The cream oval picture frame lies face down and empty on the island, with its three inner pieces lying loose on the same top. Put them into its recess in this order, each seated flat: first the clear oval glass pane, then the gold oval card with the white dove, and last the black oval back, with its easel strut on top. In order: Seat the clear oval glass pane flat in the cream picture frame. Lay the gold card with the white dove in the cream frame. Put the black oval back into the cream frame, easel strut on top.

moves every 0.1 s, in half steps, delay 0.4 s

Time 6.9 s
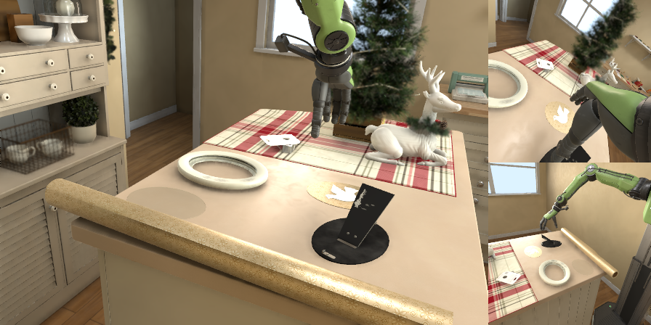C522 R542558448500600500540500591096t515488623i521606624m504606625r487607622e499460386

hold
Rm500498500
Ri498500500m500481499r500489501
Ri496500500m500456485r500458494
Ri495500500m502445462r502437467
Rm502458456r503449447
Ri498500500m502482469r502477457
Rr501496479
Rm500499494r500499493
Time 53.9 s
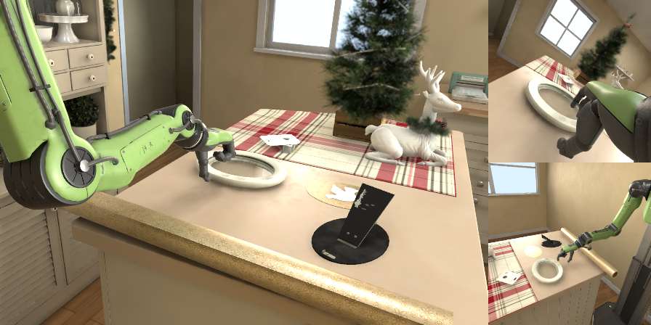C522 R488595472520594528554466577045t514506621i515587621m506544574r490540566e441555370

hold
R518502497497500497500t500496503i500509504
R537506496491502495500t498485503i500517503
R555508497485504494500t500484502i501516501
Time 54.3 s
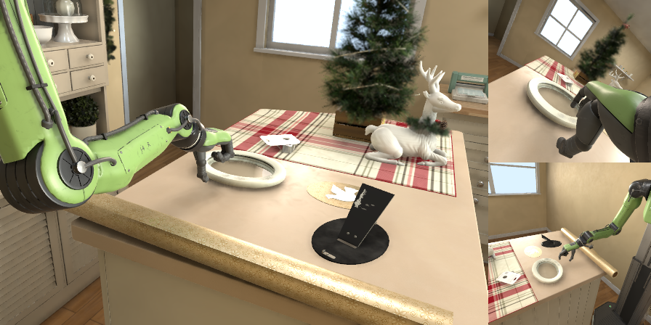C522 R487594471519594528554466577045t515506621i515587621m506544574r490540566e441555368

R568510495483506493500t503489500
R582506490482508491500t501495499
R591504487480510490500i500501500
R597502482478512490500
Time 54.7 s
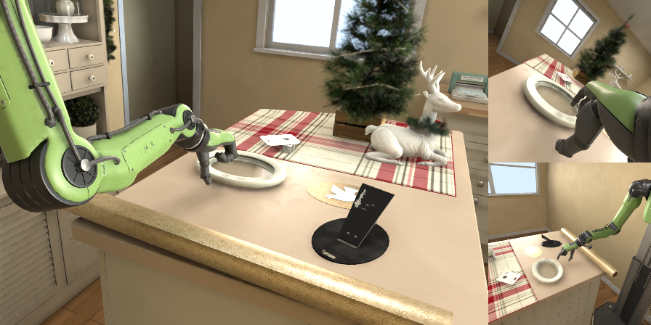C522 R492595470522595524554468578061t514496624i515601625m506544574r490540566e445554370

R598502478477512491500
R598502472479514494500
R597502467480516496500
R596500463480518496500
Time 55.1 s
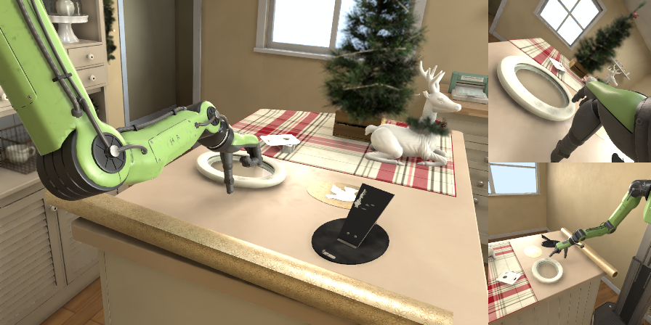C522 R507597468528595512556474578071t516489623i516606624m506544574r490540566e451552375

R593500460480518498500
R584504455481520501500
R570510453482518503500
R551516454484516504500
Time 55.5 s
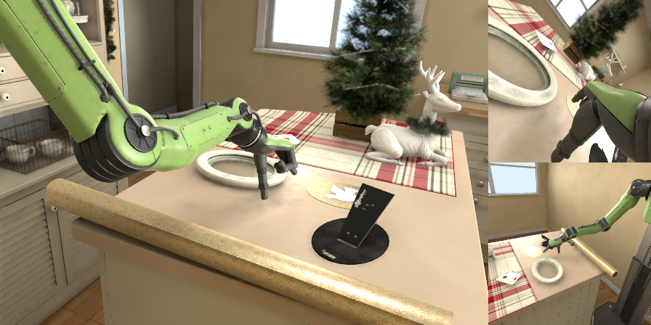C522 R527598462533594494563483576072t515488623i516606624m506544574r490540566e461547382

R534520456488514505500
R517518461491508504500
R510512465
R506510466497500497500
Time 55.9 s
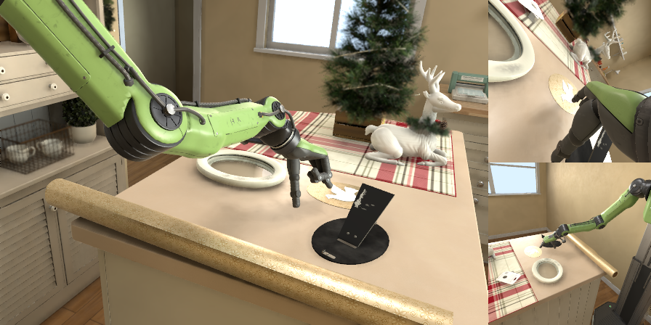C522 R544599452530593477573493568072t515488623i516606624m506544574r490540566e468542389

R505508468
R504504480499500498500
hold
hold
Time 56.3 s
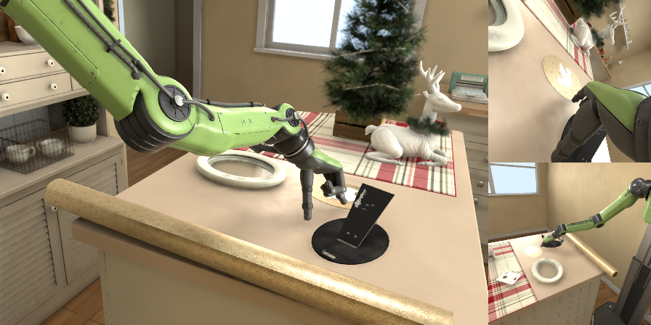C522 R549603444526591469577500564072t515488623i516606624m506544574r490540566e470540390

hold
hold
hold
hold
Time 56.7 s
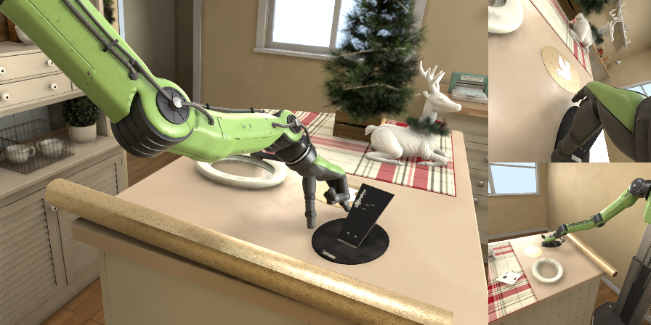C522 R550604440528591468577499564072t515488623i516606624m506544574r490540566e470540387

R498498501
hold
hold
R500500500
hold
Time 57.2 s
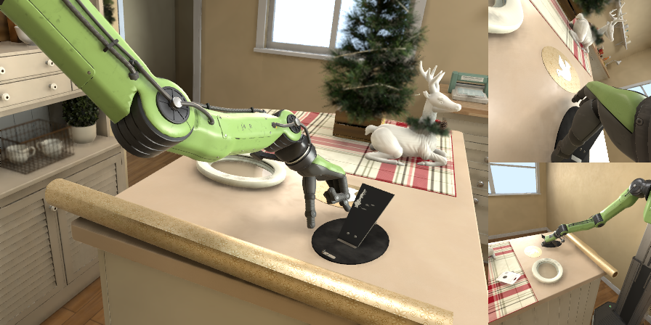C522 R550604440528591468577499564072t515488623i516606624m506544574r490540566e470540387

R500506500
R501510498
R501516498502500501500
R501518498
R502512492
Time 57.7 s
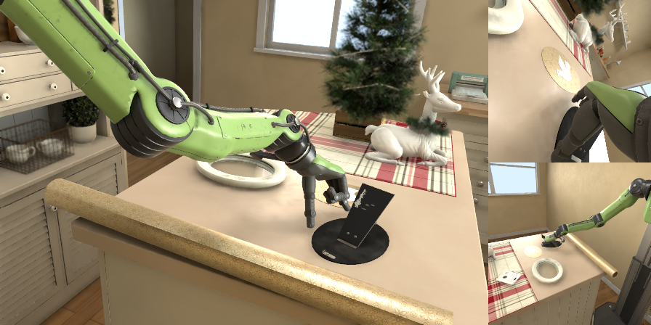C522 R549604440528591468577499564072t515488623i516606624m506544574r490540566e470540387

R504508480498500499500
R505506468496500499500
R507506462497500497500t502501500
R509506461497500497500
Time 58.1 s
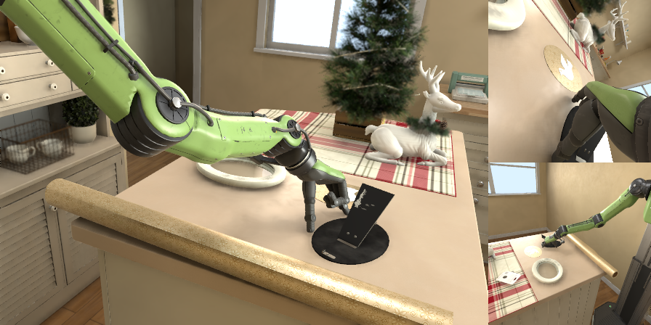C522 R550607440527591469577499564073t514487623i515606624m506544574r490540566e470541388

R509506461495500496500t503502501
R506506471i500498500
R504504485t503503502i500498501
R499498504500500500500
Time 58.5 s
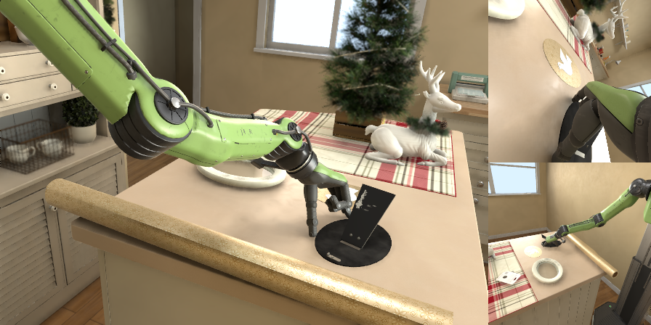C522 R551607435529590467577499564074t513486622i515607623m506544574r490540566e470540385

R496490520t503504501
R491478537501498502500
R491468545t501501500
R493476531t498498500i500501500
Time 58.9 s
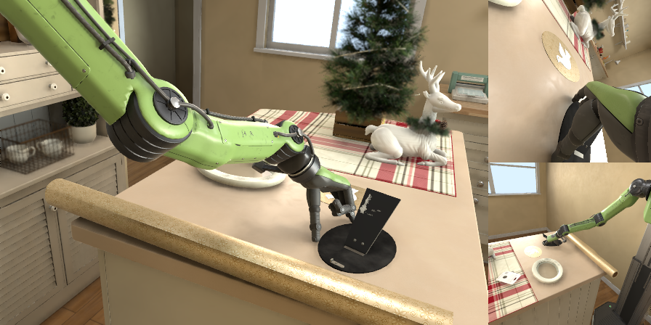C522 R551607432529589465577499564074t515487623i515606623m506544574r490540566e471540382

R497488512
hold
R501500498
hold
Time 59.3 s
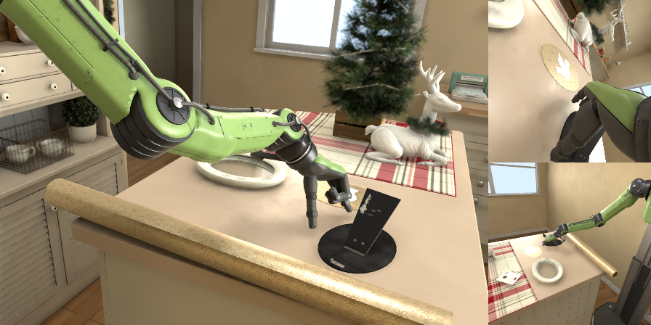C522 R550602439529590466577500564069t517490623i515605624m506544574r490540566e470540385

hold
hold
hold
hold
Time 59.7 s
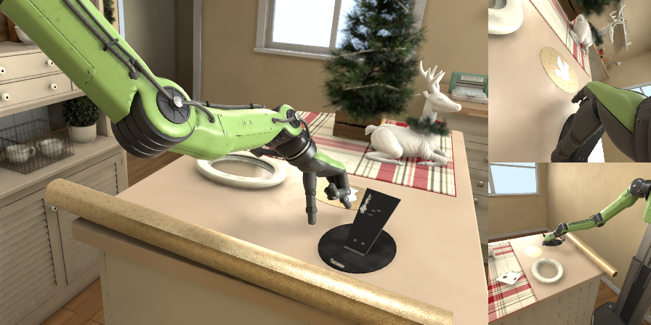C522 R550602439529590466577500564071t515488623i515604624m506544574r490540566e471540386

hold
hold
hold
hold
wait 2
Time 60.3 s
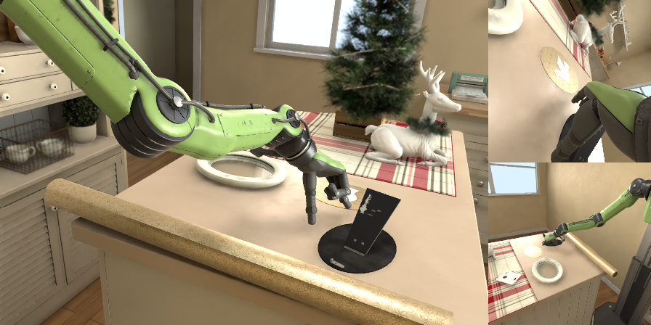C522 R550602439529590466577500564071t515488623i515604624m506544574r490540566e471540386

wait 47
R501498502
R509494513499494498500
R520486524498486493500
R531480538496480491500
R537476544495476488500
R542474549494472486500
R541472551492470483500
